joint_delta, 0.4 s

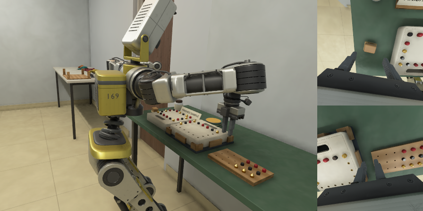R joints 110 47 -114 111 -80 77 -131, 415 -192 90, 0 1 -100, 19 -98 -1, 23. L joints 78 99 -75 119 93 -92 21, 303 436 110, 0 0 -100, 0 -100 0, 76. Torso joints 352. Base. Camera -187 -879 429, 35 90 -27, 93 -35 5

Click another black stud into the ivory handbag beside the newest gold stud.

R549664447530478529370500 L501500501500501498500500 T499 B500500500
